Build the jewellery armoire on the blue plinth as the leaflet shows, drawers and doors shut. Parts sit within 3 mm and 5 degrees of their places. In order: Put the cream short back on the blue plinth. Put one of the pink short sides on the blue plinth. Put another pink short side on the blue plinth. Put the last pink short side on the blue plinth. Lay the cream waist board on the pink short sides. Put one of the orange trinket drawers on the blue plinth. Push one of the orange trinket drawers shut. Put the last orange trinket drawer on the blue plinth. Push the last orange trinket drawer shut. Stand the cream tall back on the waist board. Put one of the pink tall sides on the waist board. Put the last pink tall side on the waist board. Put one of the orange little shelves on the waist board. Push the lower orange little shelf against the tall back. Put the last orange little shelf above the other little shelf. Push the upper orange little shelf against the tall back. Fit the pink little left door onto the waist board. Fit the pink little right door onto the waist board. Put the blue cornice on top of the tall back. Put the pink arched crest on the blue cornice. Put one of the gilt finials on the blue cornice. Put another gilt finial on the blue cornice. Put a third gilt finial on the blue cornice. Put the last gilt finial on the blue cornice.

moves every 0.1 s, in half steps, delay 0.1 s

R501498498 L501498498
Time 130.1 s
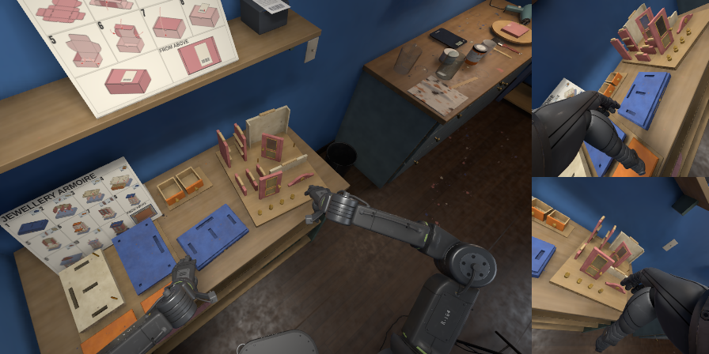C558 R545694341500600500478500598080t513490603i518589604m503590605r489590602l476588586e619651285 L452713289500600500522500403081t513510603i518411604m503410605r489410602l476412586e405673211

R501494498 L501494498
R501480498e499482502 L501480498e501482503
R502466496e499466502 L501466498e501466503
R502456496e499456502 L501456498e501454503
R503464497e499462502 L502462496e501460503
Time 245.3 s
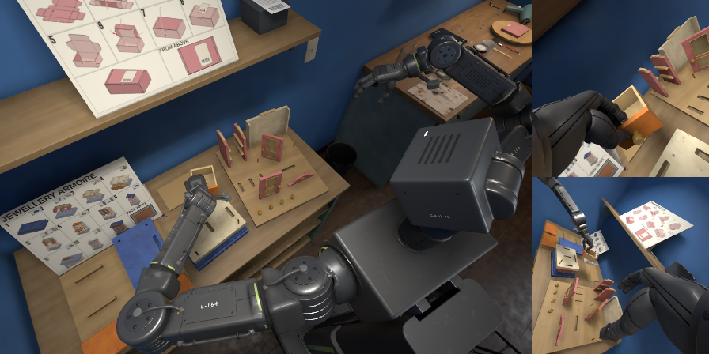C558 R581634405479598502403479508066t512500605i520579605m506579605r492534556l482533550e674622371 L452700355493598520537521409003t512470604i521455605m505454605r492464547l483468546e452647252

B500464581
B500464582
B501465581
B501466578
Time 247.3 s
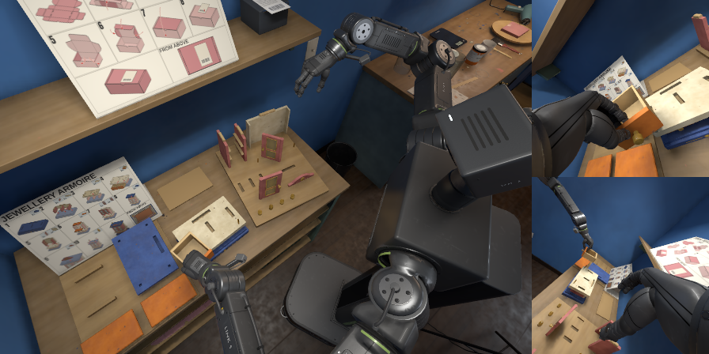C558 R538634409482598490415479453066t512500605i520579605m506579605r492534556l482533550e634622432 L458700296483598513581521445003t512470604i521455605m505454605r492464547l483468546e515647210

L601550534500514500500
L614556539500516500500
L619562542501518498500
L617572543501518498500
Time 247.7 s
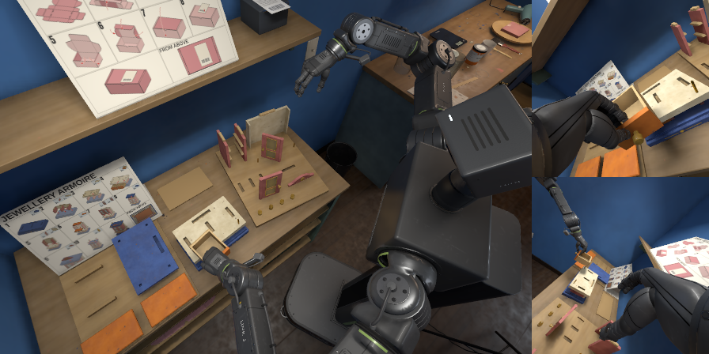C558 R538634409482598490415479453066t512500605i520579605m506579605r492534556l482533550e634622432 L471708301484598513577521439003t512470604i521455605m505454605r492464547l483468546e515650210

L607584540503516499500
L584600537502512501500
L558616531502510501500e500572538
L533622524500506500500
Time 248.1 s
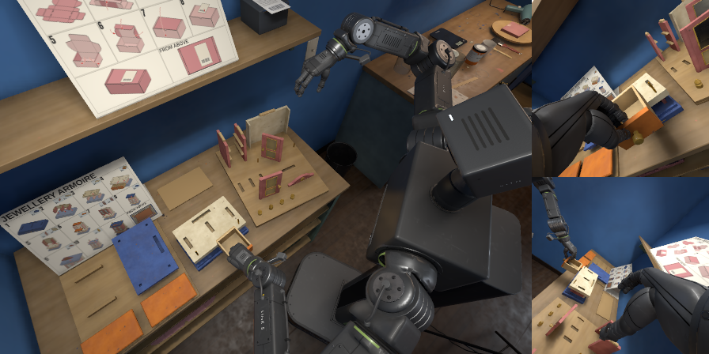C558 R538634409482598490415479453066t512500605i520579605m506579605r492534556l482533550e634622432 L488720308486598515571521433003t512470604i521455605m505454605r492464547l483468546e516659213

L513620519
L501604512
L498582508
L498550504
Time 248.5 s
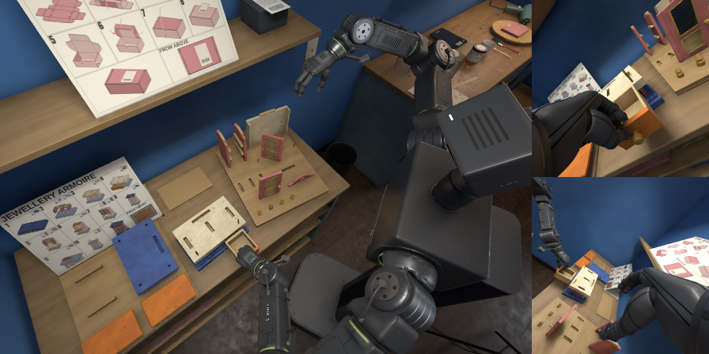C558 R538634409482598490415479453066t512500605i520579605m506579605r492534556l482533550e634622432 L491739311486598515569521431003t512470604i521455605m505454605r492464547l483468546e516670219

L500526500
L501508498
hold
hold
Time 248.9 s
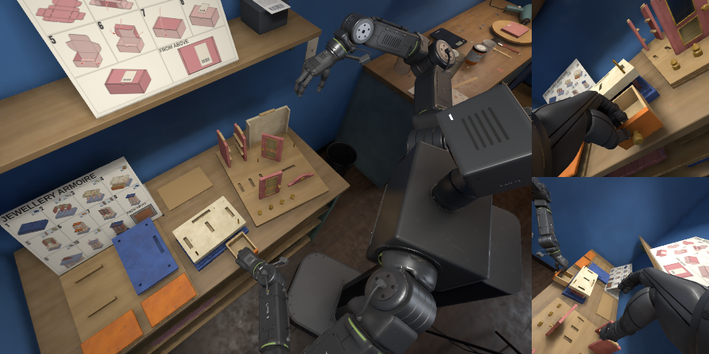C558 R538634409482598490415479453066t512500605i520579605m506579605r492534556l482533550e634622432 L491745312486598515569520431003t512470604i521455605m505454605r492464547l483468546e517673221

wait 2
L492498507
L484500517
L474500528
L469500534
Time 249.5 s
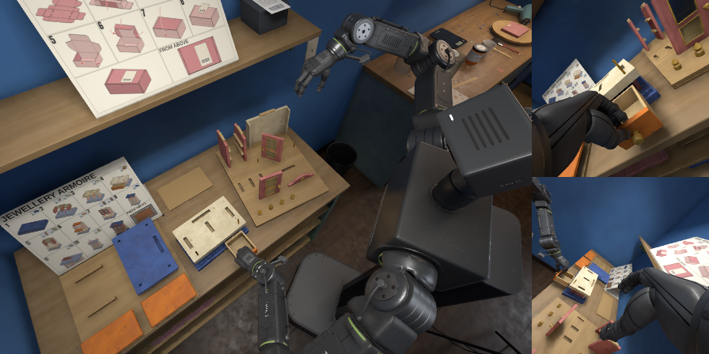C558 R538634409482598490415479453066t512500605i520579605m506579605r492534556l482533550e634622432 L490746313486598515569520431003t512470604i521455605m505454605r492464547l483468546e517674222

L467500538
L466498540e477506540
L469500539e477504540
L472500531
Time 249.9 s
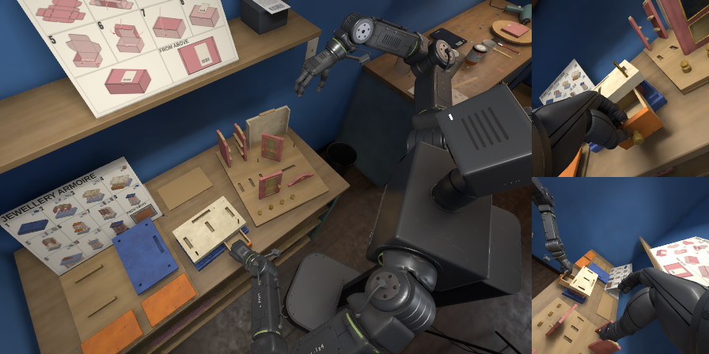C558 R538634409482598490415479453066t512500605i520579605m506579605r492534556l482533550e634622432 L484746319486598515569520431003t512470604i521455605m505454605r492464547l483468546e514675228

L483502523
hold
hold
hold
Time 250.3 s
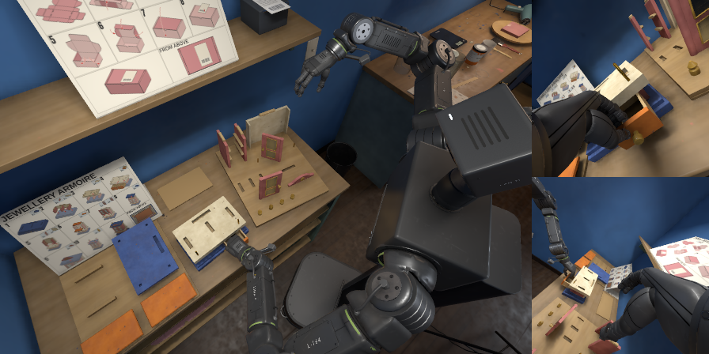C558 R538634409482598490415479453066t512500605i520579605m506579605r492534556l482533550e634622432 L481746323486598515569520431003t512470604i521455605m505454605r492464547l483468546e512676232

hold
hold
L501498498
L500498496
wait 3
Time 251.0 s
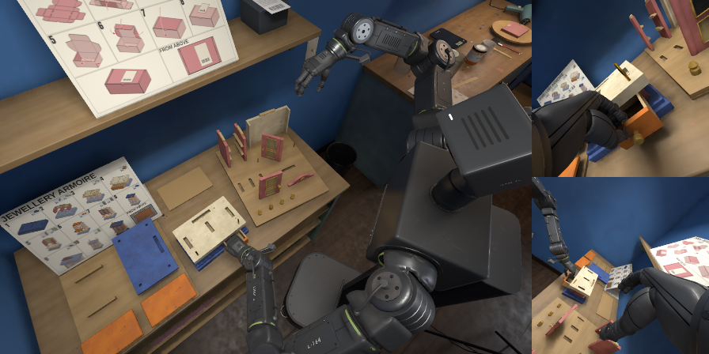C558 R538634409482598490415479453066t512500605i520579605m506579605r492534556l482533550e634622432 L481746323486598515569521431003t512470604i521455605m505454605r492464547l483468546e512676232

hold
Lt503481492i497510496m499510495l499500500
Lt500499500i500501500m500501500l500500501
L503496499t500501500i500499500m500499500l501500500
L503492499t500501500i500498500m500498500l501500500
L508478493503498499500t500501499i500498499m500498499
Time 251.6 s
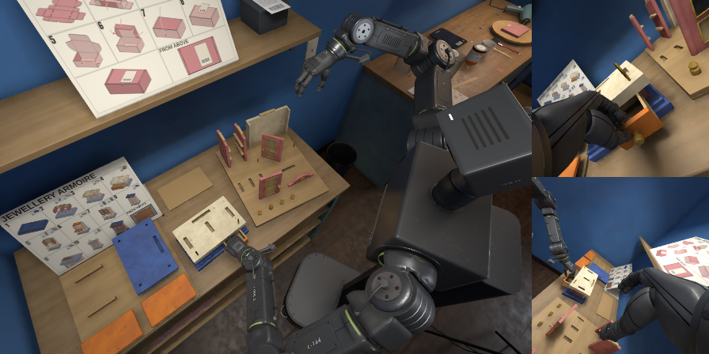C558 R538634409482598490415479453066t512500605i520579605m506579605r492534556l482533550e634622432 L481746323486598515569521431007t512472604i522454606m505452606r492464547l483468546e512676232

L512468488506496501500t500502499i500497499m500498499
L522472481515490505500t501508500i499490500m500492500r500501503l500500501
L530486478524484509500t501512500i499486500m500487500l500500503
L536498475530478512500t501515501i499483500m500483500r500502504
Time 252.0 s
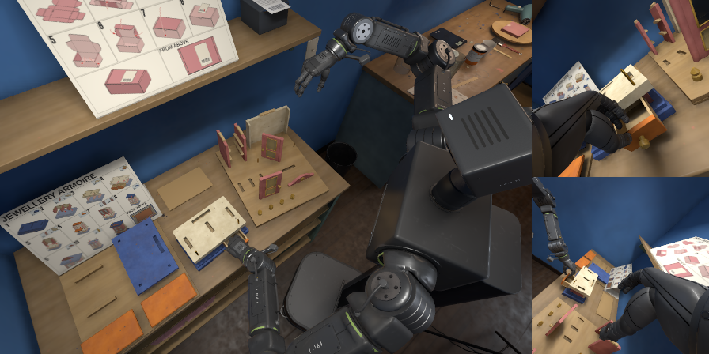C558 R538634409482598489415479453066t512500605i520579605m506579605r492534556l482533550e634622432 L483742321485597519571524434018t512477604i521447605m505447605r492465548l483468546e512675229

L538504476534476513500t500517501i499483500m500483500r500501504
L538506476535474514500t500517500i499483500m500483500
L538512476538474513500t500511500r500500503l500500501e564544477
L537526477538474513500e565548488
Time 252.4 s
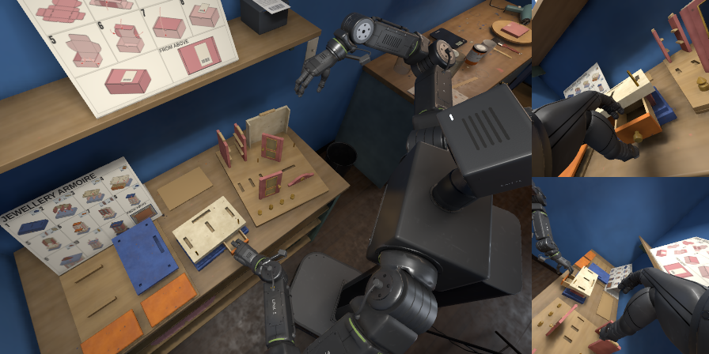C558 R538634409482598490415479453066t512500605i520579605m506579605r492534556l482533550e634622432 L488742318475591533577539449059t513497605i520425605m505425605r492466553l483468549e522680223

L536542479538474513500i500498500r500500502
L537556482537474515500l500499501
L537564482537476515500
L535562485534478513500
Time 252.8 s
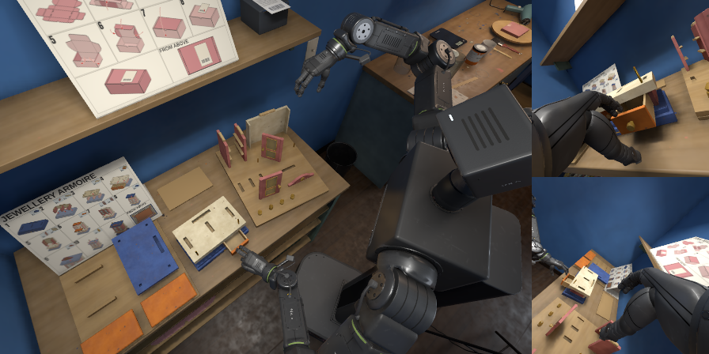C558 R538634409482598490415479453066t512500605i520579605m506579605r492534556l482533550e634622432 L493749316463581546579553470066t513500605i520421605m505422605r492466555l482468550e532688222

L532554488528482511500
L523536493519486507500
L513520495
L506508496505496503500
